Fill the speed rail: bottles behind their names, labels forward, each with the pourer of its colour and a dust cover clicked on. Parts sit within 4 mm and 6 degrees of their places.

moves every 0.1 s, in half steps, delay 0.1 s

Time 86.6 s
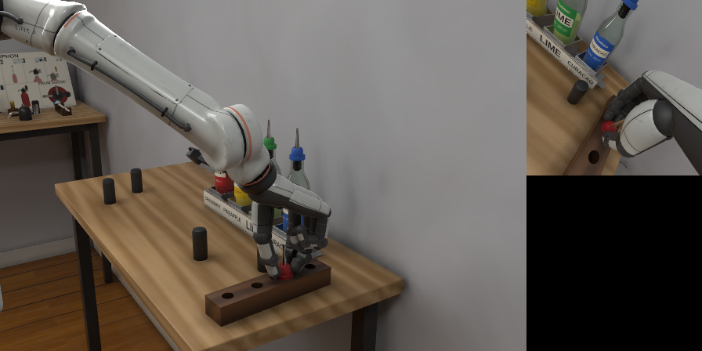C517 R511610476500600500575500566018t521544676i533582678m509585678r486557591l470556582e398500465

Rt501507498r500500496l501501496
R497496500r500500496l501501497
R497480500t501508499m499497499r500500496l500501497
R497460503t501509498i499495498m499496498r499501496l500501497
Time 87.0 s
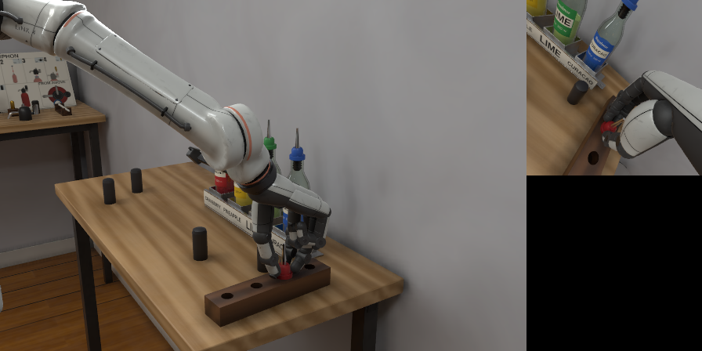C517 R511609476500600500575500567017t521545676i534581678m509584678r486557586l470557578e397500465

R491442514t501510498i499494498m499495498r499501496l500501497
R481438532t501511497i499493498m500494498l500501497
R467442558499500499500i499494498r500501497l500501497
R457448579t502512497i499493498
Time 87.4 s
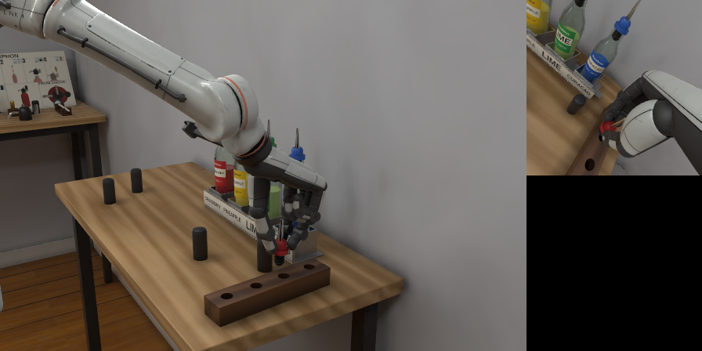C517 R507597483501600500575499566015t521545676i534581678m509584678r486558582l469558574e390494469

R451452587499500499500t502513497m500493497r500502498l500501498
R451454587500500497500t502515496i498492497
R454452587i498491497m500492497r499502498
R454452587501498499500
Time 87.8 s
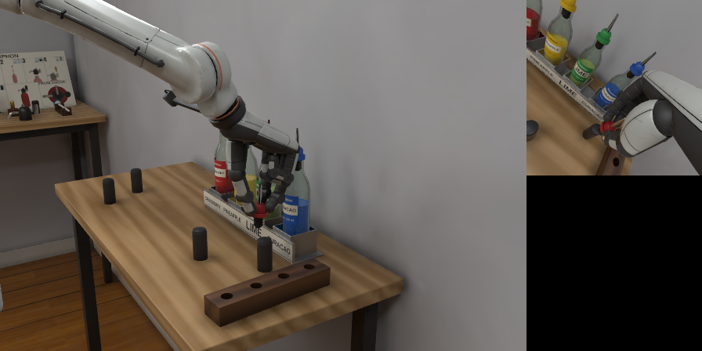C517 R497587502503600500575498566015t521546676i534581678m509584678r486560580l469559572e377487476

R453452589500498497500t502515496
R451452587500500497500
R453452586500500497500
R454452587
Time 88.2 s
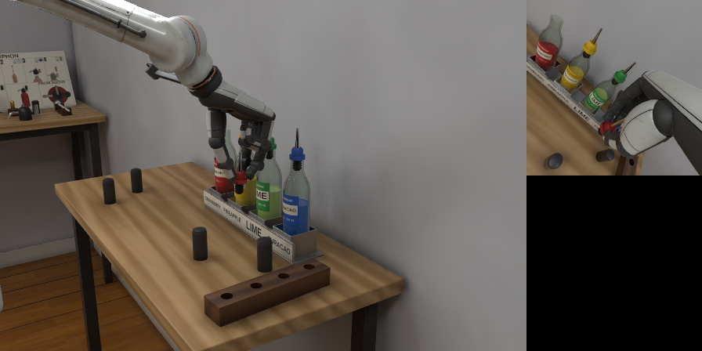C517 R487576521506600499575497566015t521546676i534580678m509583678r485560579l469559572e364483479

R456452589503500497500
R460452587503500497500
R463452590500498497500
R468452593500498497500
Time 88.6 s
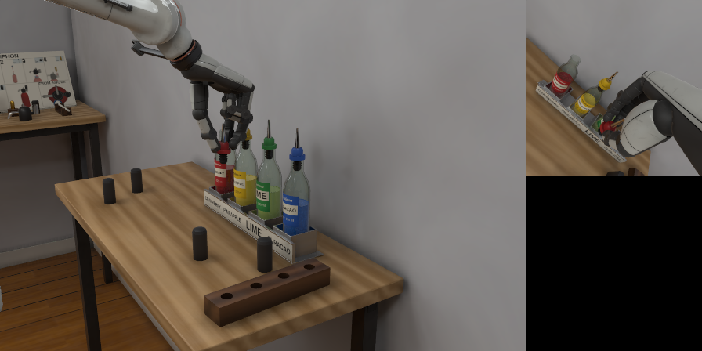C517 R478566541508600499575495566015t521546676i534580678m509583678r485560579l469559572e357482481

R472452595
R480452596503500497500
R492456595
R502456596501500496500
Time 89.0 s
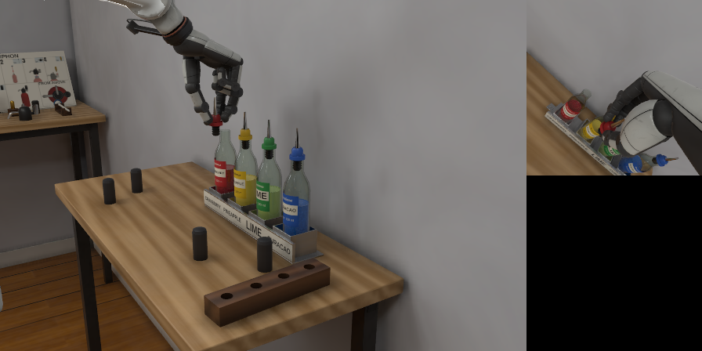C517 R474556562510599499574493566015t521546676i534580678m509583678r485560579l469559572e358482484

R508464588
R511474579
R511500562
R508526542503498497500t502514496i498493497m499492496
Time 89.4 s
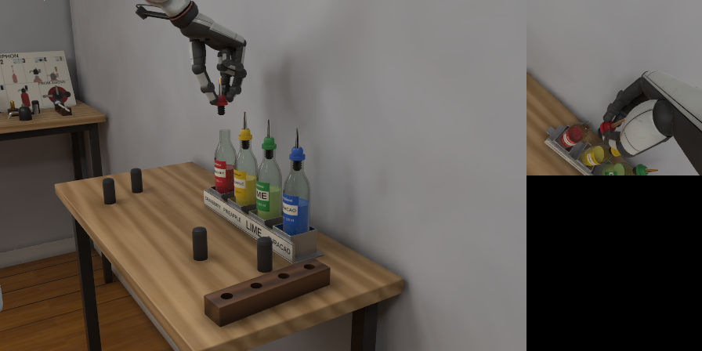C517 R476551580511599499575493566015t521546676i534580678m509583678r485560579l469559572e365485492

R504536521t502515496i498492498
R500532506
R499518496i498492497
R499506496t502511498i499494498m500494497r500501499
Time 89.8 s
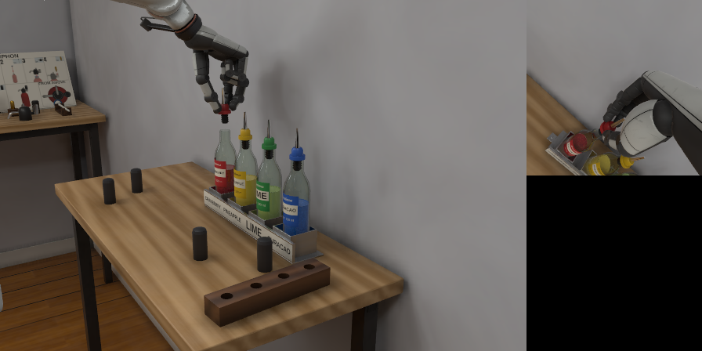C517 R477558584512599499574492567015t521546676i534580679m509583678r485560579l469559572e367486494

Rt502511497
hold
hold
hold
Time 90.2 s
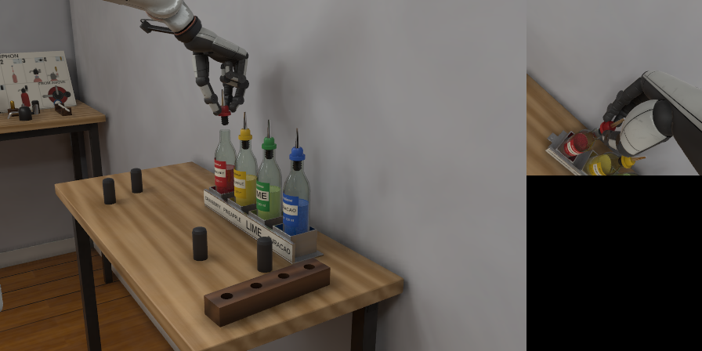C517 R477558583512599500574491567015t522546676i534581679m509583678r486561579l469559572e367486494

R499498496
R500500494
hold
hold
hold
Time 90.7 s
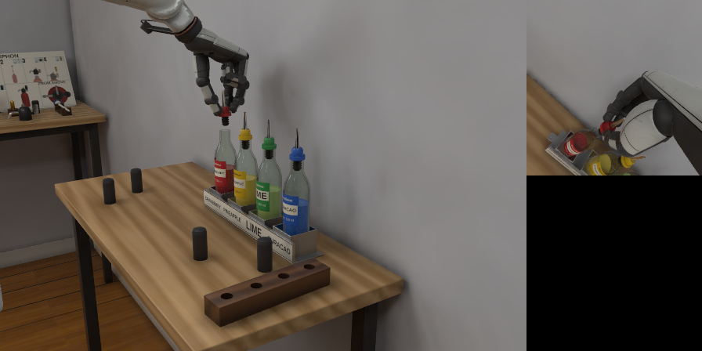C517 R477559583512599500574491567015t522546676i534581679m509583678r486561579l469559572e367486494

R497502497503500503500
R497508497506500506500
R500512497504500504500
R499512499
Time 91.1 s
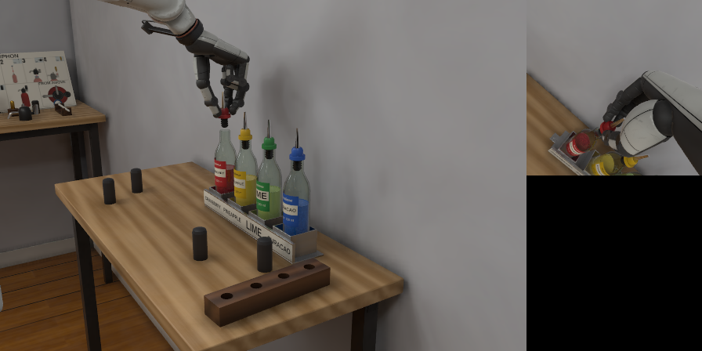C517 R477560583509600502574492567015t522546676i534581679m509583678r486561579l469559572e368486494

R497514497501500501500
R497516497
R500516497
R499516499
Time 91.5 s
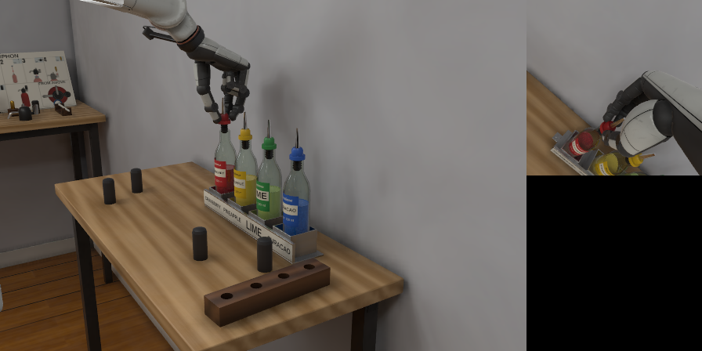C517 R477564583509600503574492567015t522546676i534581679m509583678r486561579l469559572e368486494

R497514497
R499514496
R500516497
R499520499
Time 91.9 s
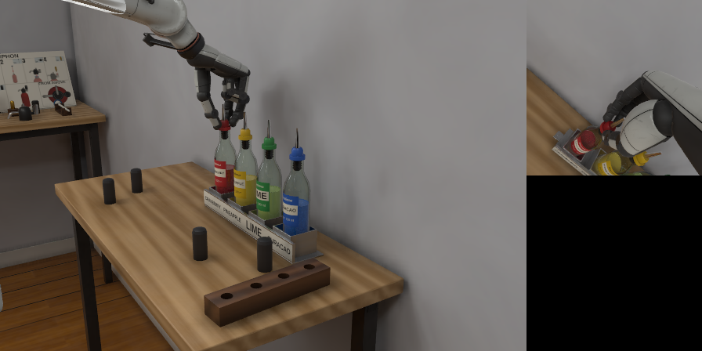C517 R477567583509600503574492567015t522546676i534581679m509583678r486561579l469559572e369486494

R497526497i498493497
R497534497t502513497i498493497m500493497
R499534499t501514496i498492497
Rt501509498i498494498m500495498r500500501l501500501
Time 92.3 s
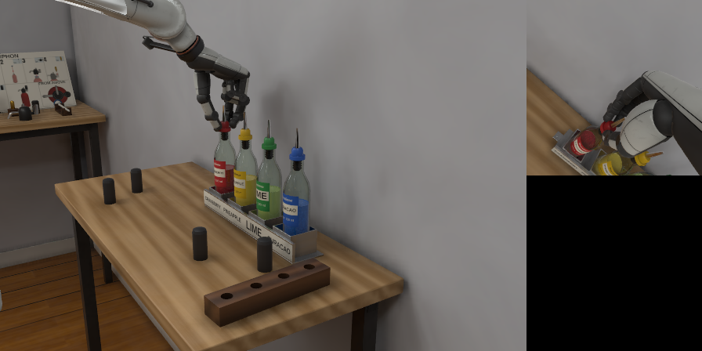C517 R477568583510599503574490566015t521546676i534580678m509583678r486561579l469559572e369486494

Rt500506499i499496499m500497499r500499503l501499503
Rr500498505l501498504
R499530499
R499520499499500501500r500499503l501499503
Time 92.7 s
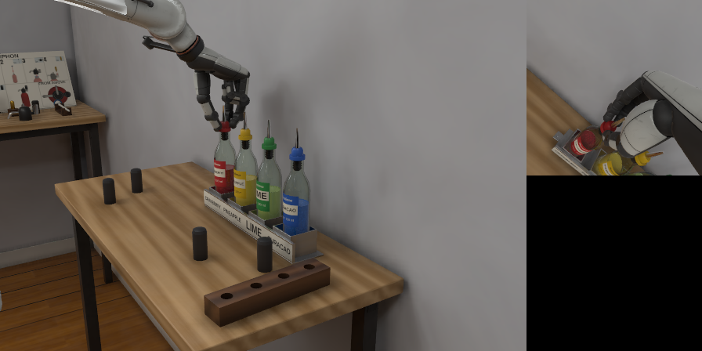C517 R477568583509599503574491566015t521546676i534581678m509584678r486559584l469558576e369486494

R499508499
R499500499500500500500
R497494497
R497494497r500500501l501500501
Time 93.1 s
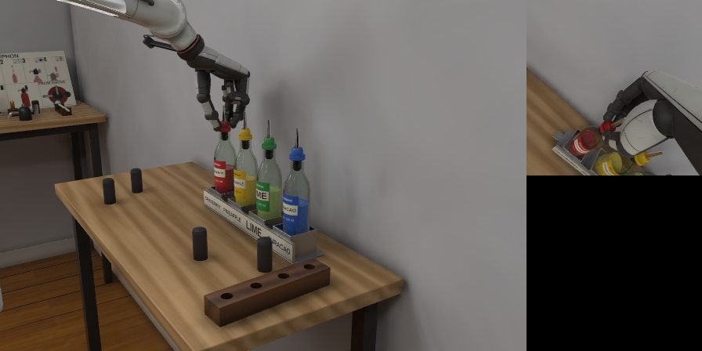C517 R476568583509600503574491566015t521546676i534581679m509584678r486559585l469557577e368486494

Rt501507498i499494498m500496498
Rt501508498m500495498r500500499l500500499
Rt501509498r500501497l500501497
Rt501507498i499495498l500501498
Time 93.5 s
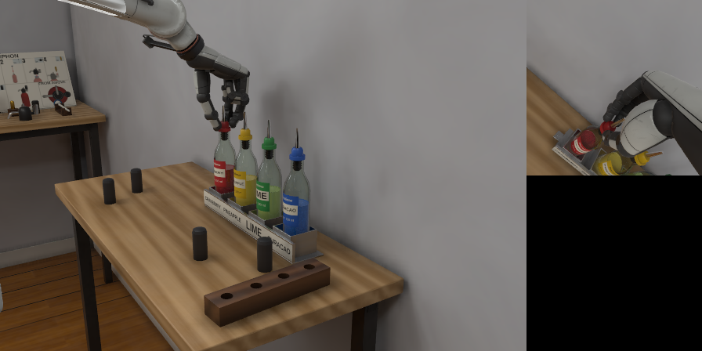C517 R476568583509600503574491566015t521546676i535581678m509584678r486559586l469557577e368486494

R500496497t500502499i499498499m500499499r500500501l501500501
Rt500499500i500501500m500501500
Rt500499500i500502500m500502500
R499498499t500498500i500502500m500503500r500500501l500500501
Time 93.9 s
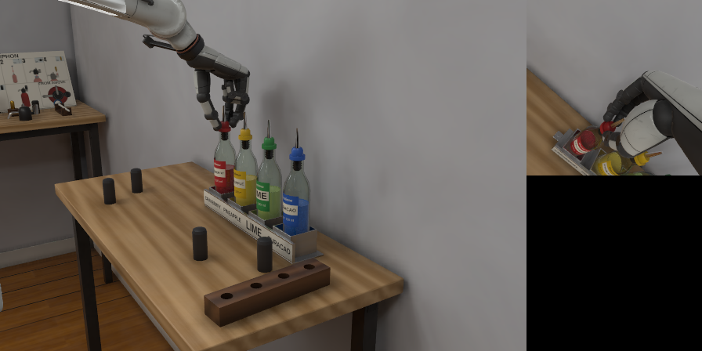C517 R477568583509600503574491566017t521545676i535582678m509584678r486559586l470557577e368486494

Rt500497500i500503500m500503500
Rt500494500i500507500m500506500r500499502l500499501
Rt500490500i499514500m500511500r500500503l500500502
Rt501488500i499516500m500513500r500500503l500500502
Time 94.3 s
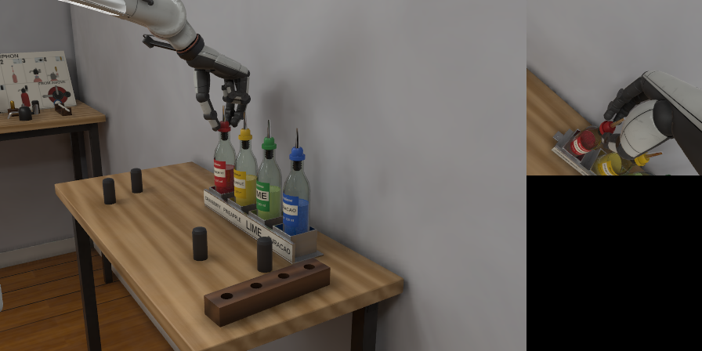C517 R477568583509600503574491566031t521538676i534590678m509592678r486559588l469557579e368486494

R497496497t501492500r500500503l501500502
R497480497t500498500r500500503l501500502
R497458497l500500502
R497436500500502500500t500501500r500499502l500500502
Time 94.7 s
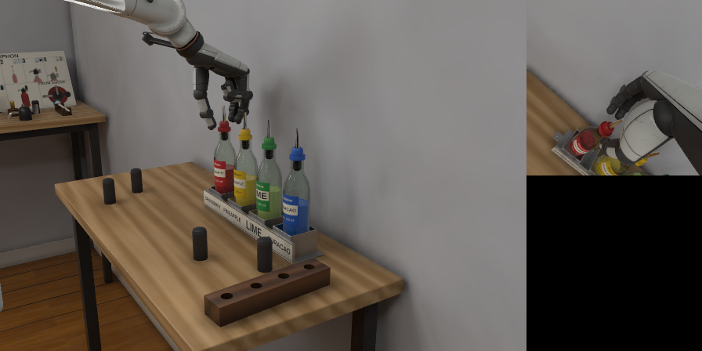C517 R476563583510599503574491566048t521532676i534601678m509601678r486559591l469557582e367486494

R491430503l500500502
R465460515499506501500r500499502l501499502
R435500531499508501500r500499502
R422532538499510501500
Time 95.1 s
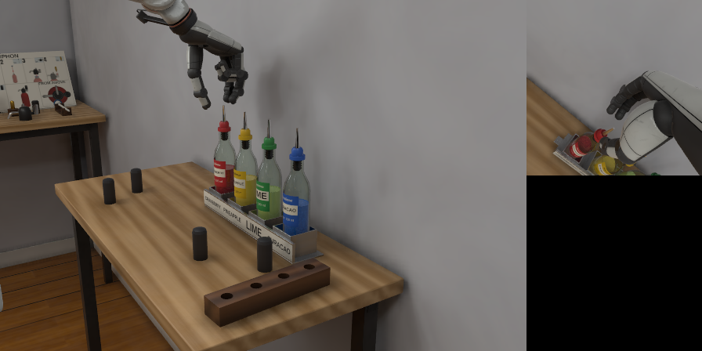C517 R469555587509600502577492563048t521532676i534601678m509601678r486558593l470556584e363484493

R422546538500510503500
R422552538499510504500
R421552539499512504500
R422550538499512504500
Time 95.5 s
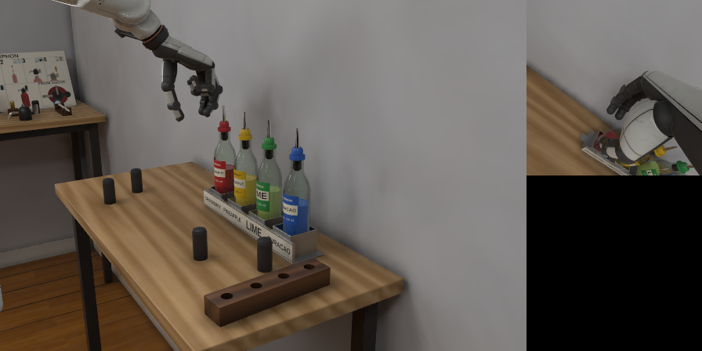C517 R452566596507600501583494556048t521532676i534601678m509601678r486557594l470556584e358484494

R423550536500512506500
R423550536501512504500
R423550536501512504500
R422552538500512506500
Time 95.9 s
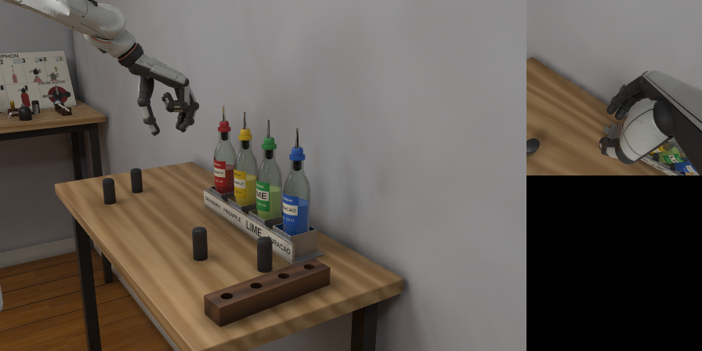C517 R437576603505600501587496549048t521532676i534601678m509601678r486557594l470556584e357484496

R425550538500512506500
R429546533500510503500
R435544531500508503500
R443540525500506503500
